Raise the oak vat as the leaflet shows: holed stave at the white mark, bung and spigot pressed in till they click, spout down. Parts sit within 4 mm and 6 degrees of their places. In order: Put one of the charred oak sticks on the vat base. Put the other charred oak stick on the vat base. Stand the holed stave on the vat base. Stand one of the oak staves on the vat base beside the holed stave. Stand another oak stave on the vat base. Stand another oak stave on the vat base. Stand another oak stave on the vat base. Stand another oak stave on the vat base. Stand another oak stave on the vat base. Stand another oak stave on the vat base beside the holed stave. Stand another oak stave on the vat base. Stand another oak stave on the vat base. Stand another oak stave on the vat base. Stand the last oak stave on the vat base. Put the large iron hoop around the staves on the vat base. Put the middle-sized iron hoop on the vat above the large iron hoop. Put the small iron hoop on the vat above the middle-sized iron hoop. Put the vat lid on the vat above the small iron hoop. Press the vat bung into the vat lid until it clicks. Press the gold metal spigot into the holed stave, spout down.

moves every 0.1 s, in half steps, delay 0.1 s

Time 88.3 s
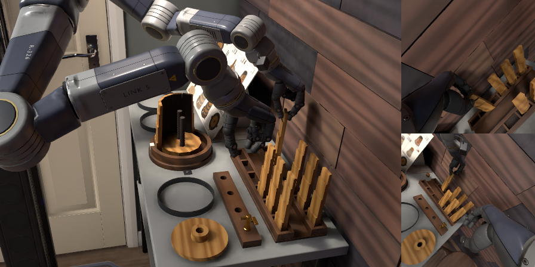C530 R523606423500600500584500555026t515526624i524567625m506567625r490540566l479539559e433576381 L558624497500600501400500504005t515465624i523446626m506445625r490459557l479459552e472580551

L469498520500536500500
L469498520499536503500
L470498521499536503500t502483494r500498499l500500499
L470498521500536500500
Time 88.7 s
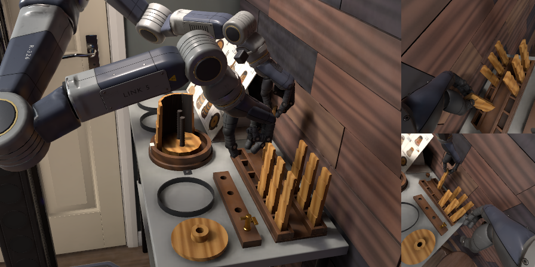C530 R523606423500600500584500555026t515526624i524567625m506567625r490540566l479539559e433576381 L551624501500600501405500532005t515465624i523446626m506445625r490459557l478458552e467585560

L469498520500538500500
L469498520500536500500e487500531
L472500521500534500500
L472498521500534500500
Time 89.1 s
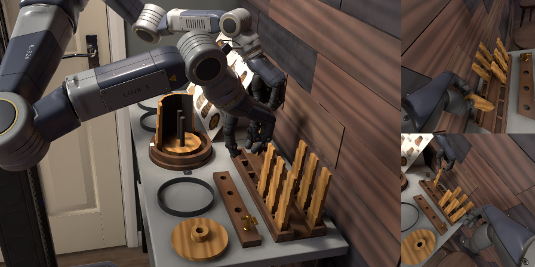C530 R523606423500600500584500555026t515526624i524567625m506567625r490540566l479539559e433576382 L545624505500600501418500557005t514465624i523446626m506445625r490457556l478458551e463586567

L471498519498532501500
L473498518498530501500
L472498521501532502500
L470498521501536502500
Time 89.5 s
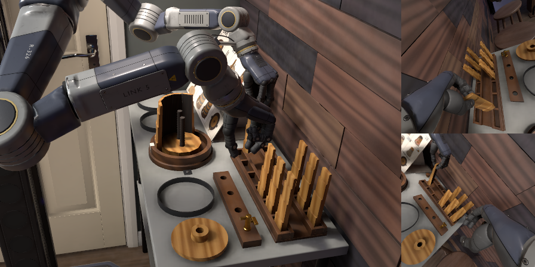C530 R523606423500600500584500555026t515526624i524567625m506567625r490540566l479539559e433576382 L539624509500600500434500575005t514465624i523446626m506445625r490457556l478458551e460587571

L470498521500536500500
L470498521500536500500
L468498522500536500500
L468498522500536500500
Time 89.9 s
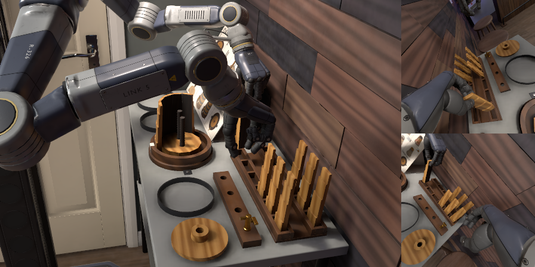C530 R523606423500600500584500555026t515526624i524567625m506567625r490540566l479539559e433576382 L533624513500600500457500591005t514465624i523446626m506445625r490457556l478458551e458587575

L468500522501536502500
L468500522501536502500
L468498522500536500500
L468498522500536500500
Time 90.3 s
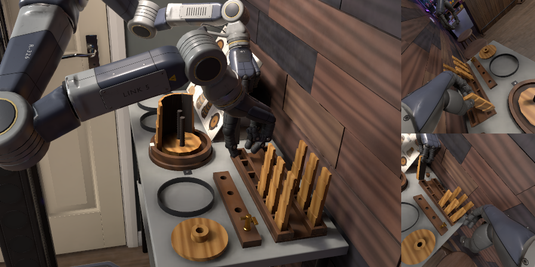C530 R523606423500600500584500555026t515526624i524567625m506567625r490540566l479539559e433576382 L527624518500600501484499599005t514465624i523446626m506445625r490457556l478458551e458586577

L467498520501536502500e507486512
L468500522501536502500
L469500524500536500500
L468498522500536500500
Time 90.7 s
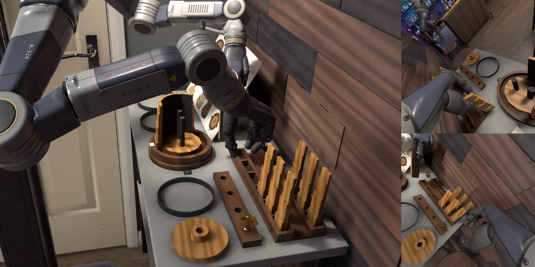C530 R523606423500600500584500555026t515526624i524567625m506567625r490540566l479539559e433576382 L520624522500600501512499599005t514465624i523446626m506445625r490457556l478458551e458584579

L469498520500534500500
L474500520501530502500
L474500522499530503500t501483494i498511496m500507497
L474498522497532503500
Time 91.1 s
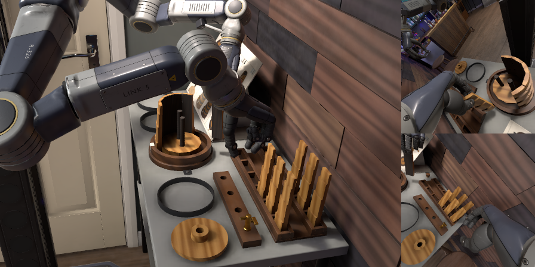C530 R523606423500600500584500555026t515526624i524567625m506567625r490540566l479539559e433576382 L514624527500600501537499593005t514465624i523446626m506445625r490457556l478458551e459583580

L476500525495534504500
L478502529495536504500
L483504531494534507500
L485504532491534510500e522476500
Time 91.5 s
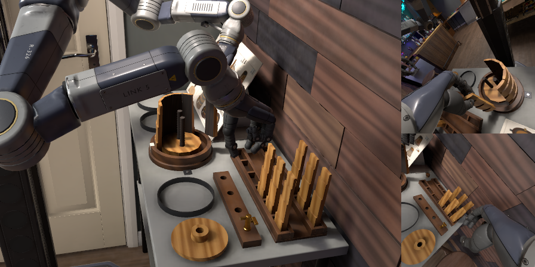C530 R523606423500600500584500555026t515526624i524567625m506567625r490540566l479539559e433576382 L509625532497600498560503580005t514465624i524446626m506444625r490457556l478458551e460581581

L487504531489532511500e525470502
L490502528491528508500e525468502
L492502523494522507500e520474500
L494502516496516506500e516480497
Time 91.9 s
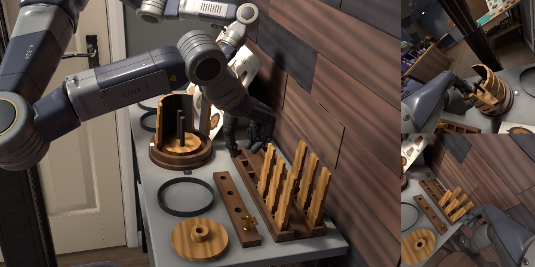C530 R523606423500600500584500555026t515526624i524567625m506567625r490540566l479539559e433576382 L507626538489599492577514563005t514465624i524446626m506444625r490457556l478458551e464576582

L493500509497510503500e511486500
L496500506e507488501
L498500505500502500500
hold
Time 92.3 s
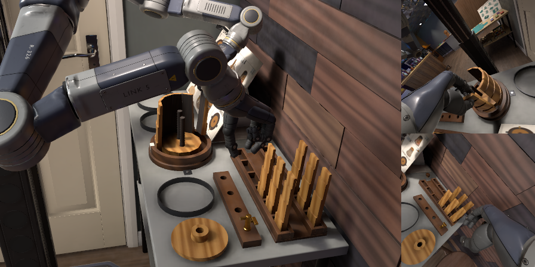C530 R523606423500600500584500555026t515526624i524567625m506567625r490540566l479539559e433576382 L506626541485598491581517556005t514465624i524446626m506444625r490457556l478458551e467572582

hold
L493502503501488502500e494498511
L489504505501478502500e486498523
L490504507499474503500e480504524
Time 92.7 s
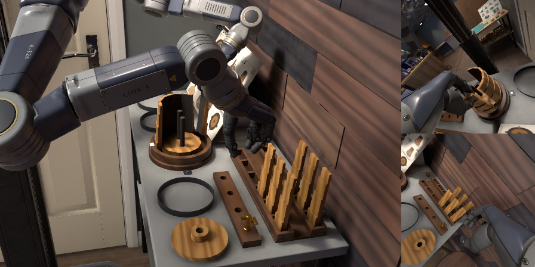C530 R523606423500600500584500555026t515526624i524567625m506567625r490540566l479539559e433576382 L506626541485598490579518558005t514465624i524446626m506444625r490457556l478458551e466572583

L490504507499476503500t503483494i497511495m500508496
L490506507501482502500
L492506506500488500500
L495504504500492500500
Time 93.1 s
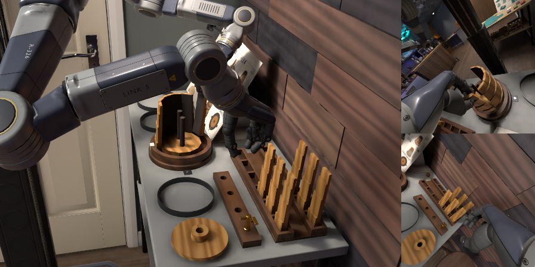C530 R523606424500600500584500555026t515526624i524567625m506567625r490540566l479539559e433576382 L504628542485598488568519571005t514465624i523446626m507444625r490457556l478458551e461574588

L500504506
L501504508500498500500
L501502508500498500500
L501502508
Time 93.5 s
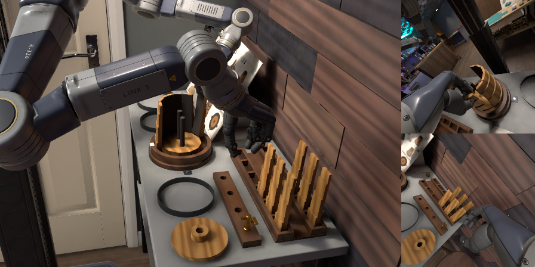C530 R523606423500600500584500555026t515526624i524567625m506567625r490540566l479539559e433576382 L504629543485598488565519574005t514465624i523446625m507444625r490457556l478458551e460575588

L500504504501498497500
L488506492505498491500
L475508482510498487500
L479504487509500492500
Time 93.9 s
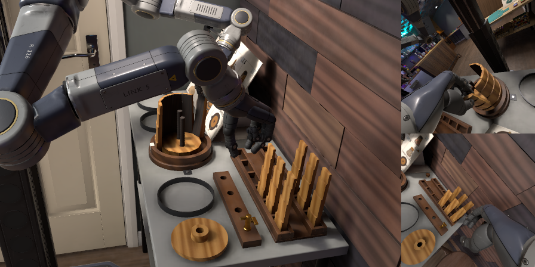C530 R523606423500600500584500555026t515526624i524567625m506567625r490540566l479539559e433576382 L504630543488599489564516575005t514465624i523446625m507444625r490457556l478458551e459576589

L491500495503500497500
hold
hold
L496504500502500499500
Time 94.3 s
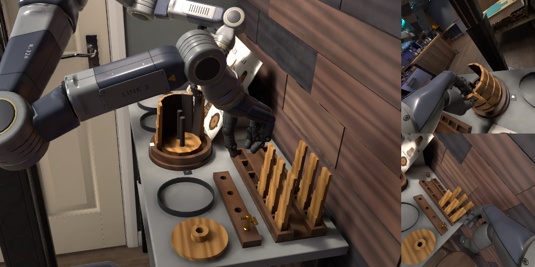C530 R523606423500600500584500555026t515526624i524567625m506567625r490540566l479539559e433576382 L502631541492599493565510576005t514465624i523446625m507444625r490457556l478458551e456577590

L490508496503500497500t504483494
L486512493506498493500
L486514493508498492500
L486512493506498493500
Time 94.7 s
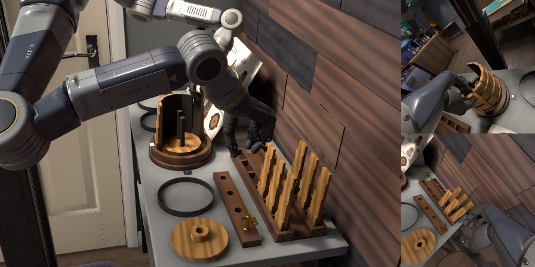C530 R523606423500600500584500555026t515526624i524567625m506567625r490540566l479539559e433576382 L501633540495600495564507576005t514465624i523446625m507444625r490457556l478458551e454579591

L489510494505498496500t503487496i499508497m499506497
Lt501496499i500503499m500502499
Lt500501500i500499500m500499500
Lt500502500i499498500m500498500
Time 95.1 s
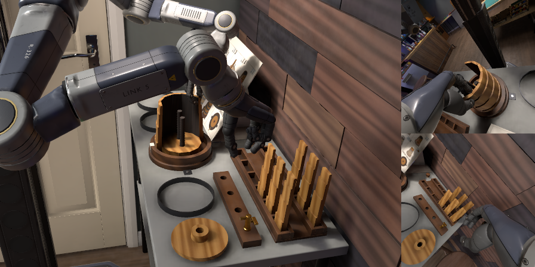C530 R523606423500600500584500555026t515526624i524567625m506567625r490540566l479539559e433576382 L499635539498600499564502577005t514465624i524446626m507444625r490457556l478458551e452580591

Lt500503500i500497500m500497500
Lt500503500i500496500m500496500
Li500495500m500496500r500501501l500500501
Lt501499500i500496500r500502504l500501504
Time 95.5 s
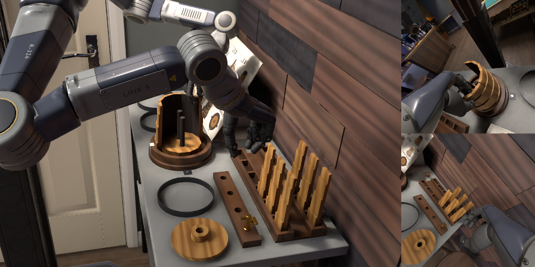C530 R523606423500600500584500555026t515526624i524567625m506567625r490540566l479539559e433576382 L499635539498600499564502577012t514469624i523443626m507441625r490457556l478458551e452580591

L498498501499500498500t501501500i500495500m500496500r500501503l500501503
L498488501t501503500i500494500m500495500r500501506l501502505
L496474502r500501505l501500503e506488508
L497456499500498500500r500500504l500500503e507482512
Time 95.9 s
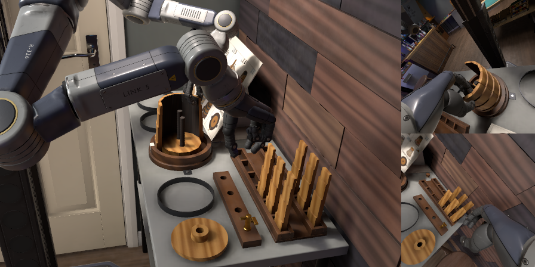C530 R523606423500600500584500555026t515526624i524567625m506567625r490540566l479539559e433576382 L499634539499600499564502577019t515470624i523436626m507436625r490459560l478460555e452580591

L502444495500494500500t500501500r500500502l500500502
L511452485500482500500r500500502
L517472473500472500500
L519488468500466500500l501500501
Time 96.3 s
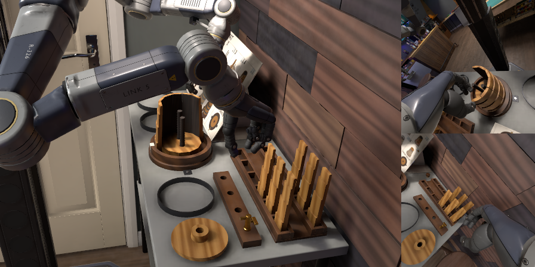C530 R523606423500600500584500555026t515526624i524567625m506567625r490540566l479539559e433576382 L500624538499600499558501581024t515472624i523434626m507434625r490459565l478460558e453577593

L521496467500464500500
L521500467500464500500
L522500469500464500500l500501501e498506494
L522500469499464498500
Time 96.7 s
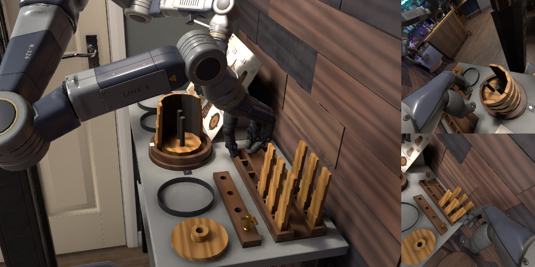C530 R523606423500600500584500555026t515526624i524567625m506567625r490540566l479539559e433576382 L506623530499600499535501594024t515472624i523434626m507434625r490459566l479460559e453579591

L519500468499466498500
L519500468499466498500
L522498469501464497500
L521500467502464499500
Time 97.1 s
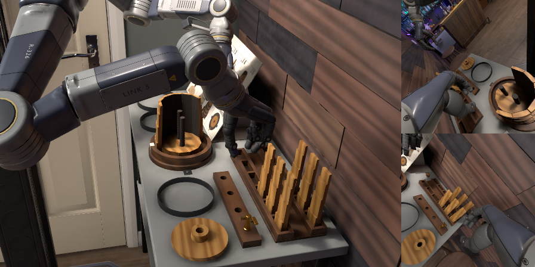C530 R523606423500600500584500555026t515526624i524567625m506567625r490540566l479539559e433576382 L511623523499600499508501600024t515472624i523434626m507434625r490459566l479461560e452581589

L521500467500464500500
L522500469499464498500e505504491
L522498469499466498500
L520498470499466498500
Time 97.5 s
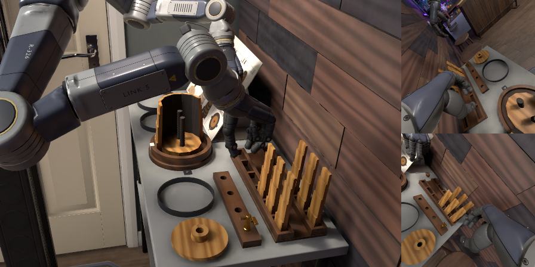C530 R523606423500600500584500555026t515526624i524567625m506567625r490540566l479539559e433576382 L516623515500600500480500598024t515472624i523434626m507434625r490459566l479461560e453583587

L521500467501464497500
L521500467502464499500
L519500468500464500500
L520500470499464498500
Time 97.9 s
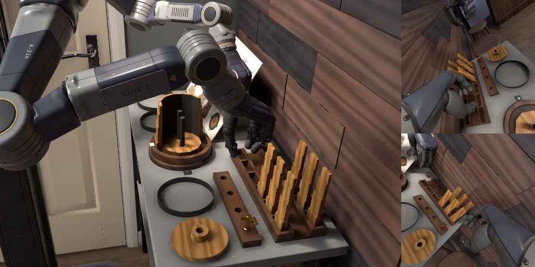C530 R523606423500600500584500555026t515526624i524567625m506567625r490540566l479539559e433576382 L522623508500600501455499589024t515472624i523434626m507434625r490459566l479461560e455584583

L522500469499464498500
L521498467500464500500e520498474
L519500468500464500500e523496473
L520500470499464498500
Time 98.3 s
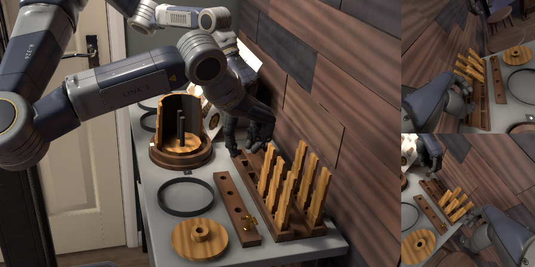C530 R523606423500600500584500555026t515526624i524567625m506567625r490540566l479539559e433576382 L527624501500600500432500573024t515472624i523434626m507434625r490459566l479461560e459585578

L522498469499464498500
L522498469500464500500
L520500470500464500500
L520500470499466498500
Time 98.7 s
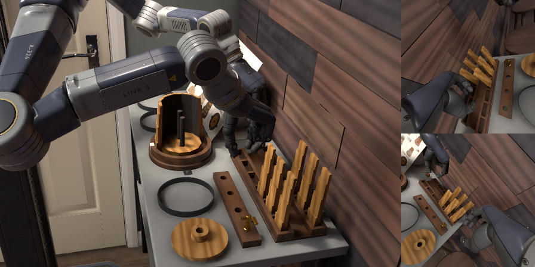C530 R523606423500600500584500555026t515526624i524567625m506567625r490540566l479539559e433576381 L532624494500600501415500552024t515472624i523434626m507434625r490459566l479461560e464584570

L520500470499466498500
L520500470500464500500
L521500467500464500500
L521500467500464500500
